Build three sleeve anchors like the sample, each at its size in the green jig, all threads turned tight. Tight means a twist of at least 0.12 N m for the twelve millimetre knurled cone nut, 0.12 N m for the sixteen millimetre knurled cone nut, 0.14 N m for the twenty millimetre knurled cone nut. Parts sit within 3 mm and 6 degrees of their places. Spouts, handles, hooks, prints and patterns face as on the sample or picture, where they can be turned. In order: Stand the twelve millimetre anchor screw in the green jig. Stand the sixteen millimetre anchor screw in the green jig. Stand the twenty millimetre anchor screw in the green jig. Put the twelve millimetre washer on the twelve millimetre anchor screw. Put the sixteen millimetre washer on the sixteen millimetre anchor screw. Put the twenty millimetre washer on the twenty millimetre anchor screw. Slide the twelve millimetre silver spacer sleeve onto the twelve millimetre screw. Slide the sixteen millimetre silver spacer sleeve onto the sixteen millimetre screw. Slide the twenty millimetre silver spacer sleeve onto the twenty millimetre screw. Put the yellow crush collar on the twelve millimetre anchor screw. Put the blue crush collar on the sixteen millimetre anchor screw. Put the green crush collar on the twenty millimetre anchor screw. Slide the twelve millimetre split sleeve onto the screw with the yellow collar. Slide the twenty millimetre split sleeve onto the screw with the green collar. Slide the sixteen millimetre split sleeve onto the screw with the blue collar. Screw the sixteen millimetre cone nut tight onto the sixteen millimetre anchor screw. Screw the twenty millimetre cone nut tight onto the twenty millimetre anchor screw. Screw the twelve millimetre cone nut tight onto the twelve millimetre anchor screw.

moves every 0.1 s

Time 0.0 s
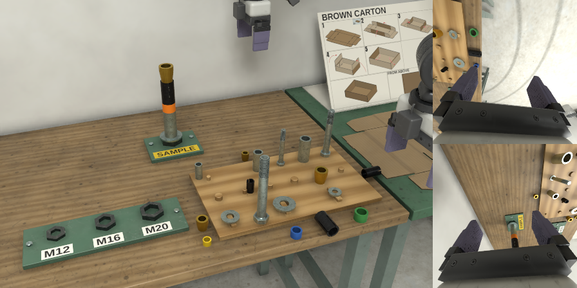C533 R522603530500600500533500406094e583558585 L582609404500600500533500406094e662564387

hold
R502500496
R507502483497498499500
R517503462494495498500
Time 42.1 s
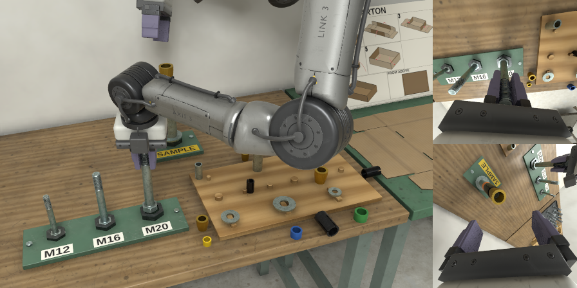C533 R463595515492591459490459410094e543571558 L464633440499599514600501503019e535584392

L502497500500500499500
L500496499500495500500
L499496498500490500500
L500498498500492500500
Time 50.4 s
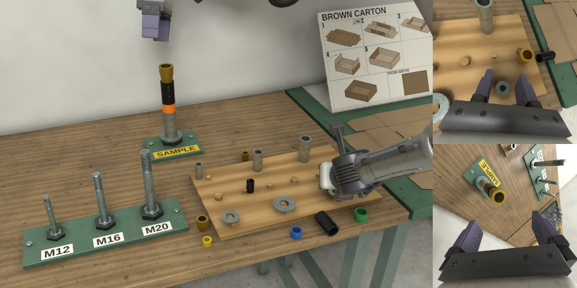C533 R463595515492591459490459410094e543571558 L567657456504567574600500494044e588563374

L500516500
L501510500
hold
hold
L500500499500500500477
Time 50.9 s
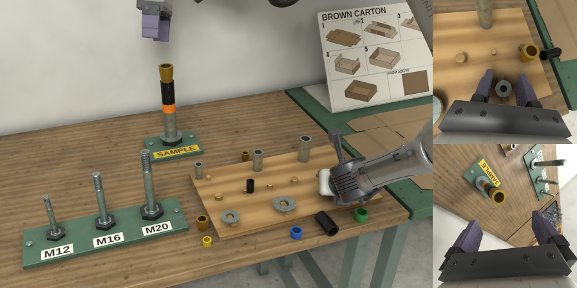C533 R463595515492591459490459410094e543571558 L567660456504567574600500494044e587565376

hold
hold
hold
hold
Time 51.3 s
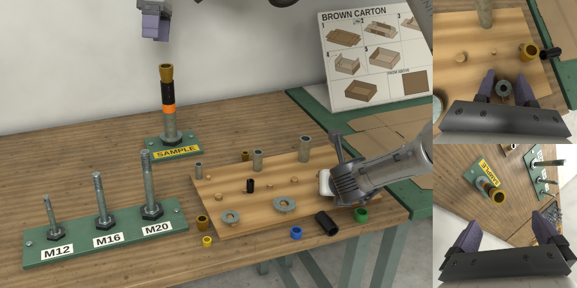C533 R463595515492591459490459410094e543571558 L567660456504567574600500494034e587565376

hold
hold
hold
L500500500500500500492
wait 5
L499489500
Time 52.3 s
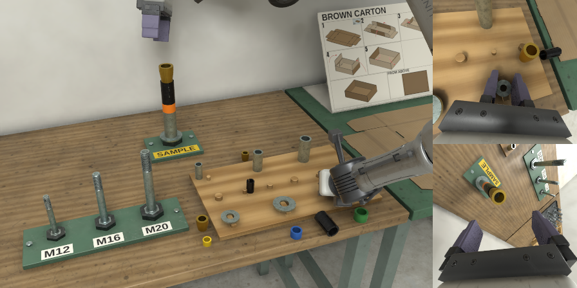C533 R463595515492591459490459410094e543571558 L567660456504567574600500494027e587565376

L497477499
L485469494
L471467489500498500500
L457475485500495500500
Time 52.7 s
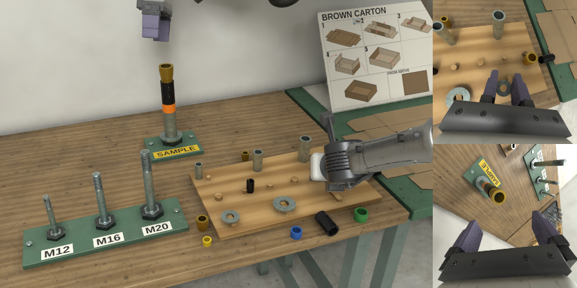C533 R463595515492591459490459410094e543571558 L558647452503567574600500496027e589559369

L450485482500493500500
L447490481500491500500
L447491481500490500500
L447491480500490500500
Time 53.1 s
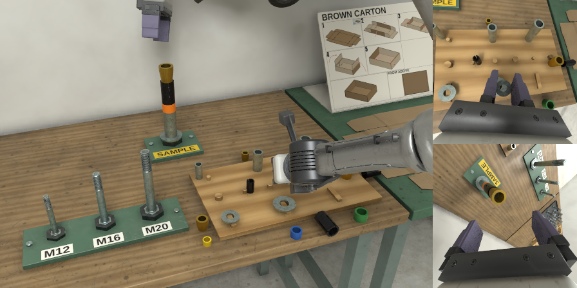C533 R463595515492591459490459410094e543571558 L536642444493567574600499509027e583559364

L446491480500490501500
L446490480500490501500
L447490481500490500500
L447491481500490500500
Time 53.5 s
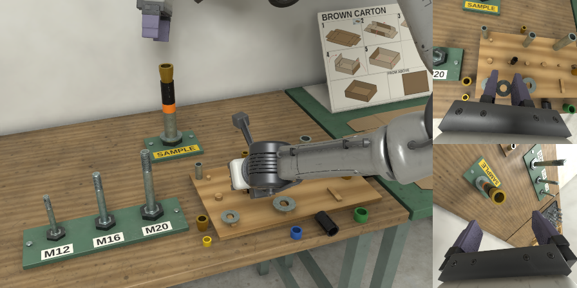C533 R463595515492591459490459410094e543571558 L515639436484567572598500522027e575560361

L448491480500490500500
L448491480500490500500
L447491480500490500500
L447491481500490500500
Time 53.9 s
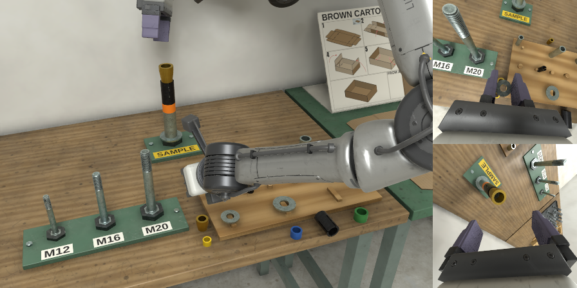C533 R463595515492591459490459410094e543571558 L490634426472567569592499538027e566563360

L446491481500490501500
L446491483500490501500e473507500
L445493487500490500500
L444494491500490500500
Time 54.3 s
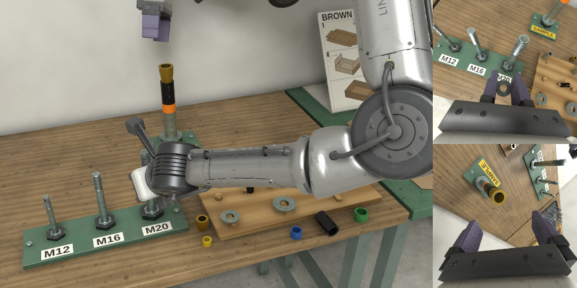C533 R463595515492591459490459410094e543572558 L466631419462567564586500551027e554566360

L444495495500490500500
L444497499499490500500
L443498503499489500500
L443499506500489500500
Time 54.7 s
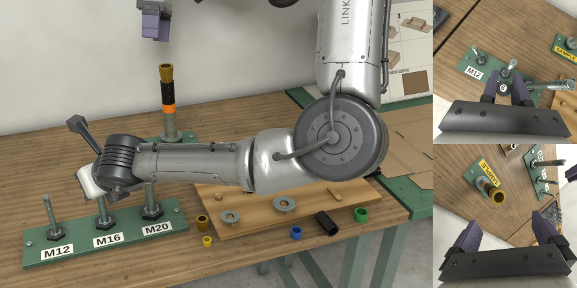C533 R463595515492591459490459410094e543572558 L441630419453567557577500564027e539573367

L444500507500490500500
L445500508500492500500
L448501508499494501500
L463506506499496501500
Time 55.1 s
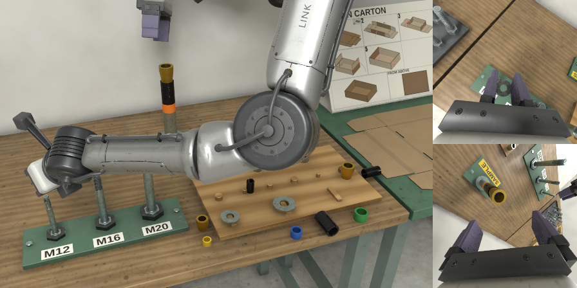C533 R463595515492591459490459410094e543572558 L418630422446567552570500572027e521577379

L480512503
L493511501
hold
hold
hold
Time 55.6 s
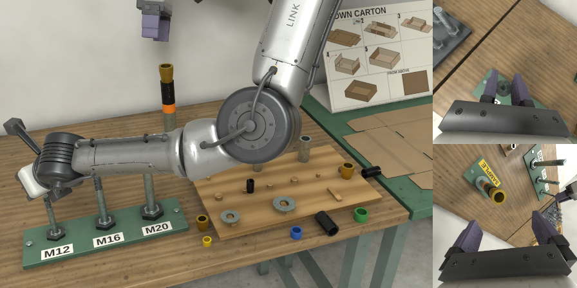C533 R463595515492591459490459410094e543571558 L415633423446567551569500573027e516577384

hold
hold
L501505499
L501510499
L501512500
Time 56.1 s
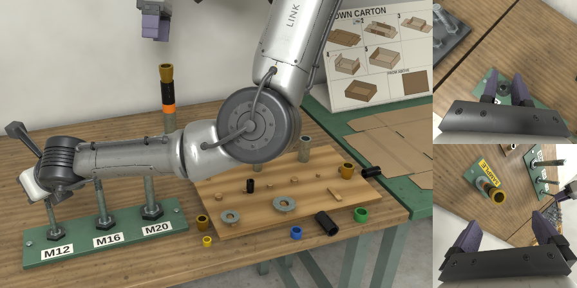C533 R463595515492591459490459410094e543571558 L415636423446567551569500572027e516577384

L500514501
L500522500
L500530500
L500535500
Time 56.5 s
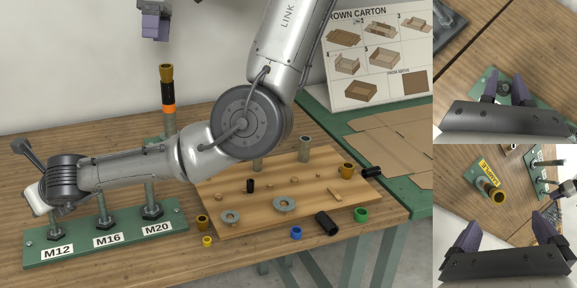C533 R463595515492591459490459410094e543571558 L415645423446567551569500572027e513578389

L500536500
L500531500
L500524500500500500514
L500513500
